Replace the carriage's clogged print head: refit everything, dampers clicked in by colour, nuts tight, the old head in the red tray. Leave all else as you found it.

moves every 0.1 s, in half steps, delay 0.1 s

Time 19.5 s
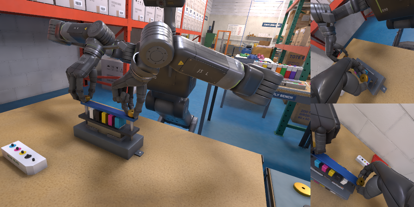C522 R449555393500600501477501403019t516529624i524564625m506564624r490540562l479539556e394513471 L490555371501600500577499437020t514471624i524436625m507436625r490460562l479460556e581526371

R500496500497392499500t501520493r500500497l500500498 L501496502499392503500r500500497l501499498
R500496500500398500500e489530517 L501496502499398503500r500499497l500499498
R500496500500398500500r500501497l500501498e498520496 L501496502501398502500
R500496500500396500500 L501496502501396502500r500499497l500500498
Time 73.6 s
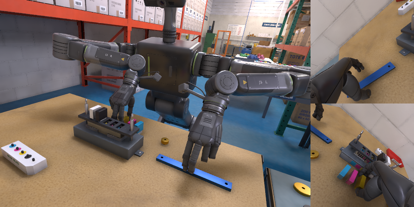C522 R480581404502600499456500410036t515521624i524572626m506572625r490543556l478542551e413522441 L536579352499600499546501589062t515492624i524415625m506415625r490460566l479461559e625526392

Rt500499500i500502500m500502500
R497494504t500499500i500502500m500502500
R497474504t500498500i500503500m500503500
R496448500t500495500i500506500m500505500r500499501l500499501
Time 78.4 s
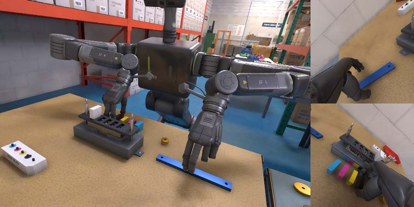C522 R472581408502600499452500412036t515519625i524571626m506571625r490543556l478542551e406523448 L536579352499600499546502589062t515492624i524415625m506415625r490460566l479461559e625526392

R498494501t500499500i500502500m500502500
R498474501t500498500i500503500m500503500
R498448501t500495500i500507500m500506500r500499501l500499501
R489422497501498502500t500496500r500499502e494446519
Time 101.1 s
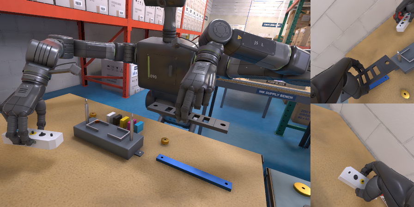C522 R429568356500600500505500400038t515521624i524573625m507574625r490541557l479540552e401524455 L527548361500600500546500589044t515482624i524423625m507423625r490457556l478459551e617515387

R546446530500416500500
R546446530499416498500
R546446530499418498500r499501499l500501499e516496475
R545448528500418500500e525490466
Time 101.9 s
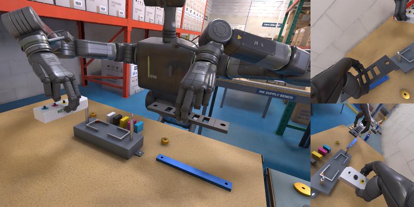C522 R447548368500600499595500469038t515521624i524573625m507574625r490543556l478542551e409522445 L527548361500600500546500589044t515482624i524423625m507423625r490457556l478459551e617515387

R545490528502418499500e556494447
R546496530501416502500e558494448
R546496530501416502500e561492453
R546498530500416500500e561482458
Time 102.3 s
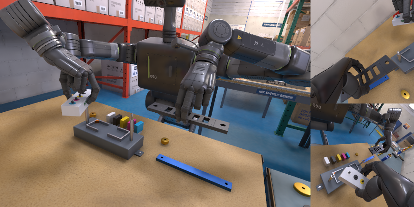C522 R455548373500600500598500518038t515521624i524573625m507574625r490543556l478542551e420521436 L527548360500600500546500589044t515482624i524423625m507423625r490457556l478459551e617515387

R543496529500418500500e560468463
R543500529500418500500e560464468
R540520528500424500500e548472476
R537546526500432500500e538484482
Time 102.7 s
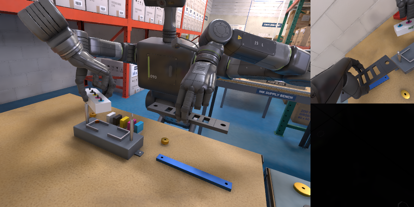C522 R464548378500600500574500567038t515521624i524573625m507574625r490543556l478542551e430515430 L528548361500600500546500589044t515482624i524423625m507423625r490457556l478459551e617515387

R527576520500448500500e522512486
R517592516500464500500e511534487
R508584511500480500500e502540492
R506558506500490500500
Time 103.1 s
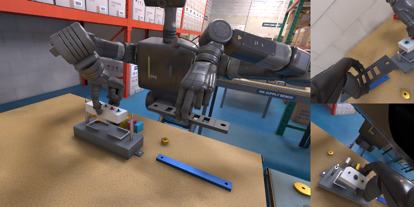C522 R469564381500600500548500588038t515521624i524573625m507574625r490543556l478542551e433519428 L527548360500600500546500589044t515482624i524423625m507423625r490457556l478459551e617515386

R503528505
hold
R499498503
hold
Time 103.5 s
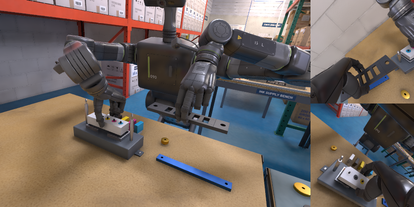C522 R469569382500600500546500589038t515521624i524573625m507574625r490543556l478542551e433521428 L527548361500600500546500589044t515482624i524423625m507423625r490457556l478459551e617515387

hold
R497500504
R498502505498502501500t504533489m499483495 Lt502466489
R498502505
hold
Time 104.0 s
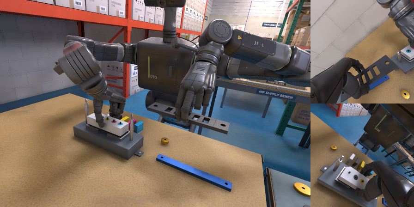C522 R469570382499600499547501589038t515521624i524573625m507574625r490543556l478542551e432521428 L527548360500600500546500589044t515482624i524423625m507423625r490457556l478459551e617515387

R499498503
hold
hold
R499502503
R499506503499498498500
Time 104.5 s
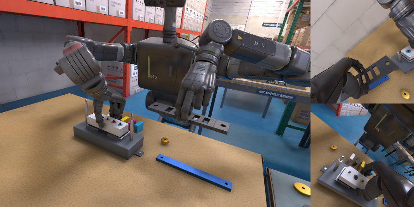C522 R469571382499600499547501588038t515521624i524573625m507574625r490543556l478542551e432522428 L527548360500600500546500589044t514482624i524423625m507423625r490457556l478459551e617515387

R499510503
R499510503
R499512503
R499510503 Lt504466489
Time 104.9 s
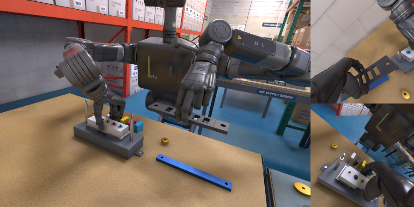C522 R469573382500600499546501589038t515521624i524574625m507574625r490543556l478542551e432523428 L527548360500600500546500589044t514482624i524423625m507423625r490457556l478459551e617515387

R499506503
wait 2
Rt502518496i499491498m499491497
Rt499500500i500499500m500499500
Rt500499500i500501500m500501500
Rt500499500i500502500m500502500
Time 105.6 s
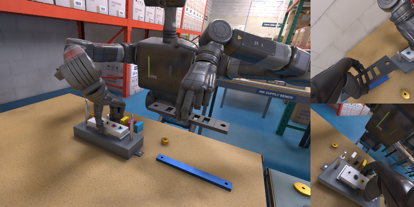C522 R469574382500600499546501589041t515518624i524575625m507575625r490543556l478542551e432524428 L528548361500600500546500589044t514482624i524423625m507423625r490457556l478459551e617515387

Rt500499500i500502500m500502500
R499494503t500498500i500503500m500503500
R500474504t500491500i500508500m500508500r500500503l501498502
R498448505500504500500t500496500i500503500m500503500r500499504l500499502 Lt505466489
R486428517500526500500t500499500i499500500m500499500l501498505e470462521
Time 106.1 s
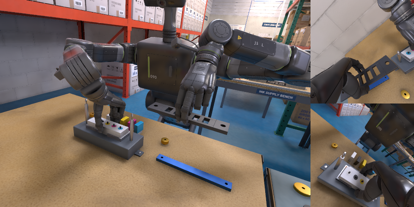C522 R470571382500600499546501589052t515513625i524581625m507581625r490542557l478541552e431522428 L527548360500600500546500589044t515482624i524423625m507423625r490457556l478459551e617515387

R472420529500552500500m500497500r501497504l500499503e436458546
R462420539500572500500t500502500i500498500r500498504l501498504e414460564
R460426540499578498500l501498503e412466577
R459442542499580498500t500501500r500500502l501499503e414470585
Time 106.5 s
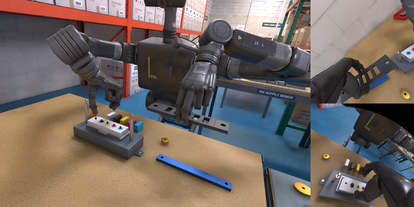C522 R463555388499600499579501562049t515515624i524579625m507579625r490540563l479539557e417514440 L527548361500600500546500589044t516482624i524423625m507423625r490457556l478459551e617515387

R461458542500582500500r500500502e417480595 L497498504
R461478542502580499500r500500502e425488597 L481498510
R458490541501582497500l500501501e431494603 L458498518
R457496542501580497500r500501501e440494607 L431498528
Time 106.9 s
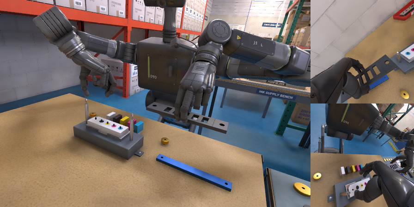C522 R455550395499600499599501511049t515515624i524579625m507579625r490540565l479539559e401510459 L524548362500600500546500589044t516482624i524423625m507423625r490457556l478459551e614514384

R457498542499582498500e450492609 L411500537
R459498542500582500500e460490610 L400502543e393468458
R459500542500582500500e469490610 L398502543500498500500e389468462
R461498542500580500500 L399498541e385468473
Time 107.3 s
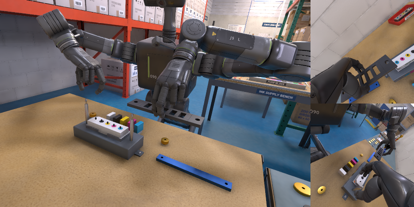C522 R448550402499600500593500463049t515515624i524579625m507579625r490540566l479539559e392509481 L508549368500600500545500589044t516482624i524423625m507423625r490457556l478459551e595508377

R463500541500580500500 L400500543e385474480
R463506541499580498500 L400502543e382480489
R462514539499582498500 L399504541e383488495
R460520540500582500500 L401506540e384490504
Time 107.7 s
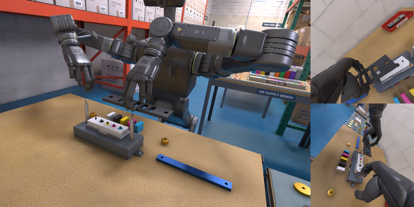C522 R440551410500600499560500420049t515515624i524579625m507579625r490540566l479539559e389508499 L488550376500600500545500590044t516482624i524423625m507423625r490457556l478459551e572504374

R462524539502582499500 L409506538t502466489e398492509
R463526541502582499500 L429506529498498501500
R465526540500582500500 L454506520
R464526538501580502500 L481506510
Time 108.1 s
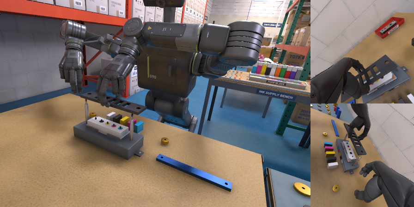C522 R431557418500600500502500400049t515515624i524579625m507579625r490540566l479539559e389511511 L470552382501600499544500590044t516482624i524423625m507423625r490457556l478459551e555503375

R464524535500578500500
R471520530500566500500
R478514523500550500500
R489508513501528502500
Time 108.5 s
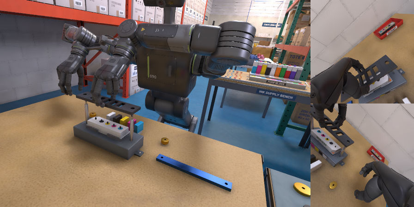C522 R425561424501600499462500408049t515515624i524579625m507579625r490540566l479539559e389513513 L469552383500600499544501590044t515482624i524423625m507423625r490457556l478459551e554503375

R498502505
hold
hold
hold
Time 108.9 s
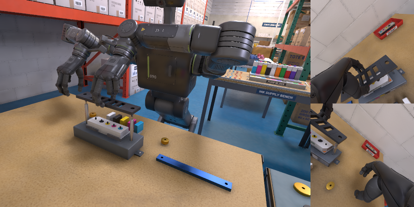C522 R424562425500600500454500411049t515515624i524579625m507579625r490540566l479539559e389513512 L469552383500600499544501590044t515482624i524423625m507423625r490457556l478459551e554503375

hold
R504498500 L506496499
hold
hold
L503498501
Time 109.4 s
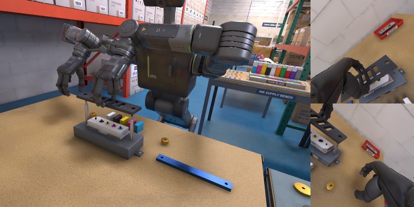C522 R424562425500600500454500411049t515515624i524579625m507579625r490540566l479539559e389513512 L469552382500600499544501590044t515482624i524423625m507423625r490457556l478459551e554503375

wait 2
L503508501500502500500
L503518501
L503526501500502500500
L503524501500502500500
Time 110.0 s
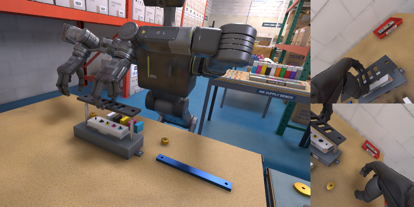C522 R424562425500600500454500411049t515515624i524579625m507579625r490540566l479539559e389513512 L469556382500600499545500589044t515482624i524423625m507423625r490457556l478459551e554505375

L503514501
L503504501
hold
L503498501
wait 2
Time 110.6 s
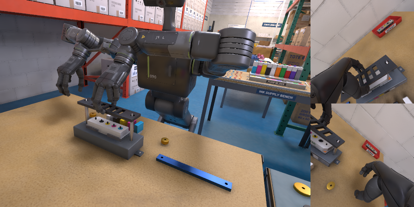C522 R424562425500600500454500411049t515515624i524579625m507579625r490540566l479539559e389513512 L469558382500600499546500589044t515482624i524423625m507423625r490457556l478459551e554506374

L503502501
L503506501
L503510501
L503510501
L503506501
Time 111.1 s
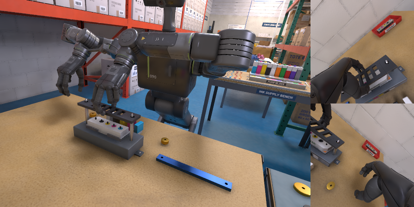C522 R424562425500600500454500411049t515515624i524579625m507579625r490540566l479539559e389513512 L469559382500600499545500589044t515482624i524423625m507423625r490457556l478459551e554507374

hold
hold
L501514502
L501528502
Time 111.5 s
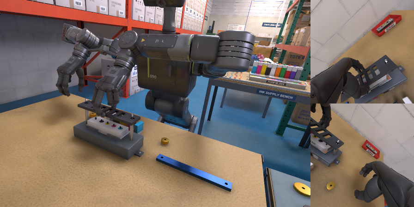C522 R424562425500600500454500411049t515515624i524579625m507579625r490540566l479539559e389513512 L469561382500600499545501589044t515482624i524423625m507423625r490457556l478459551e554508374

L503540501
L503538501e498514496
L503532501
L503522501
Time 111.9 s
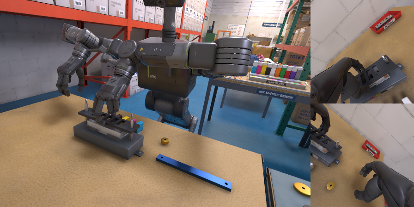C522 R424562425500600500454500411049t515515624i524579625m507579625r490540566l479539559e389513512 L469569382500600499546500589044t515482624i524423625m507423625r490457556l478459551e553511373

L503510501
L503502501
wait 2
Rt500499500i499501500m500499500
Rt500494501i498508502m499489495
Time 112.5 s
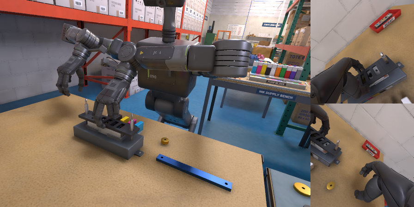C522 R424562425500600500454500411049t515515625i524579625m506578625r490540566l479539559e389513512 L469570382500600499545500589044t515482624i524423625m507423625r490457556l478459551e553512373

Rt500484501i495518501m498474480
Rt500477499i494523498m499468461
Rt500479498i493518497m501478457
hold
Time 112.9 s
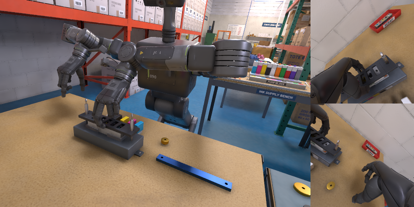C522 R424562425500600500454500411066t515493624i517602625m505545588r490540566l479539559e389513512 L469570382500600499545500589044t515482624i524423625m507423625r490457556l478459551e553512373

Rm501499488
Rm500499496
hold
hold
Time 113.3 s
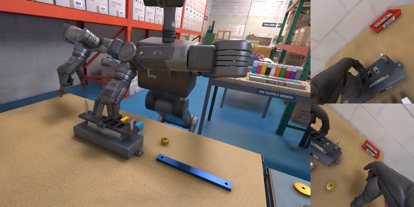C522 R424562425500600500454500411071t515488623i515606624m506543575r490540566l479539559e389513512 L469570382500600499545500589044t515482624i524423625m507423625r490457556l478459551e553512373

Rm500500499
Rt500510502i500490502 Lt501479495i499512498m500510498
Rt500515502i500484502 Lt500496500i500502500m500502500
Rt500516501i500484501 Lt500501500i500499500m500499500
Rt500511500i500488500 Lt500501500i500498500m500498500
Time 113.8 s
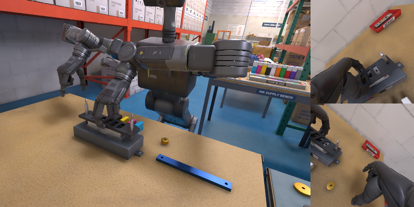C522 R424562425500600500454500411051t515501625i515591626m506543574r490540566l479539559e389513512 L469570382500600499545500589047t515484624i524422626m507422626r490457556l478459551e553512373

Rt500510500i500489500 Lt500501500i500498500m500498500
Rt500503500i500499500 Lt500502500i500497500m500498500
R507498501t501513499i501490499m500500499r500500499l500500499 L503488501t500508500i500493500m500493500r500501502l500501501
R517500498t500503500i500497500m500500501r500499500l501500500 L504464500t500507500i500494500m500494500r501503504l500501503
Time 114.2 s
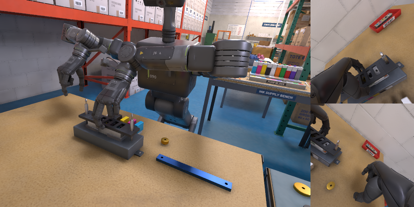C522 R424562425500600500454500411037t515510625i515582625m506543574r490540566l479539559e389513512 L469570382501600499546500589053t515487624i524418626m507419625r490458557l478459551e553512373

R530504493t500503500i500496500m500500501 L515440494t500494500i500506500m500506500r500502510l501502508
R543508486t500505500i500493500m501500500r500500501 L542426482t500488500i500512500m500512500r500501508
R554510482t501518497i502481497m500500497r500501498l500500498e503466442 L570424469t500488500i500512500m500512500
R564512479500498500500t500501500i500501500m500500499r500501500l500500501 L587428460t500497500i500501500m500502500e600470500
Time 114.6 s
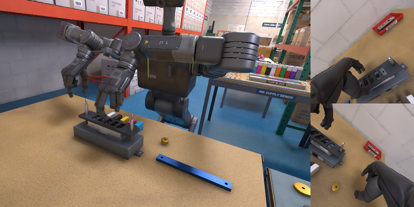C522 R431564422500600500454500411022t516520624i516571625m507543574r490540566l479539559e389508503 L476557379500600499545501589039t515480624i524426626m507426626r490460566l479461559e562507373

R568514479m500500501l500500501 L596442455t501488498i499505499m499506498r500500498l500500499e609480505
R570514478r500500501 L604468453t500499500i500503500m500502500r500500501l500500501
R568514479 L604500453t500493499i499506499m500506499r500500499l501500500
R568514479 L602532454t499503501i500501500m500499501r500500501l500500501
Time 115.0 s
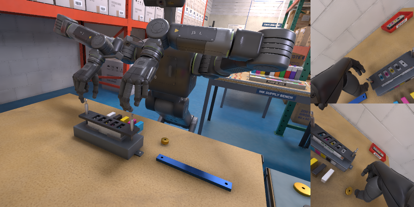C522 R444567418500600500455500411030t515516624i515578625m506543574r490541566l479539560e393502486 L496551370500600499546501589030t515475624i523430625m506430625r490460566l479461559e585506374

R568516479500498500500 L596554455i500499500m500499500
R568516479e537482409 L593566457e600550525
R565516481e540484415 L589570459t500502500e597546532
R557516483 L588570461
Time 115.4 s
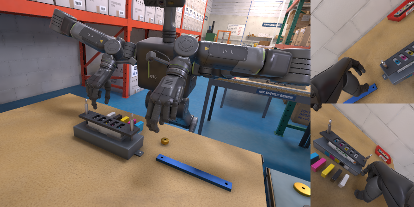C522 R458571414500600500456500410030t515516624i515578625m507543574r490541566l479539560e400498469 L514563361500600499546500589032t515477625i523429625m506429625r490460566l478461560e605516379

R547516486 L587570462
R534512491 L587570460500500500500
R520506496 L580564463
R509500500 L563550473
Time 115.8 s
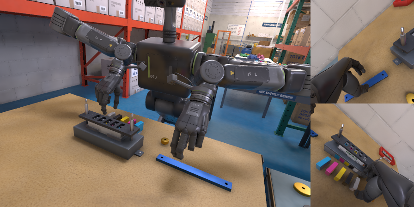C522 R465573412500600500456500410030t515516624i515578625m507543574r490541566l479539560e405499459 L531577354500600500546500589033t515477624i523429625m506429625r490460566l478461560e621525388

L541532483500500500500
L519514492
R498500501
hold
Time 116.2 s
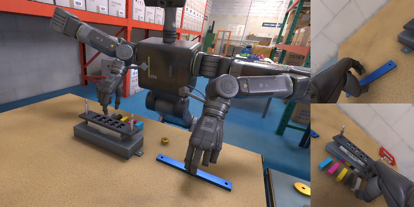C522 R465573411500600500456500410030t515516624i515578625m507543574r490541566l479539560e406499458 L537582351500600500546500589033t515477624i523429625m506429625r490460566l478461560e625527392

hold
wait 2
R497498504
R496498505 L495496503
hold
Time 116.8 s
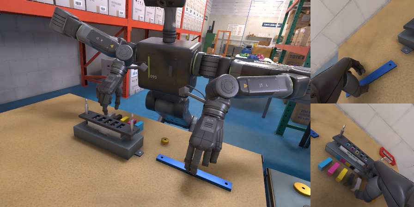C522 R465574411500600500456500410030t515516624i515578625m507543574r490541566l479539560e405499459 L537581351500600500546500589033t515477624i523429625m506429625r490460566l478461560e625527392

hold
hold
R499516503
R499532503
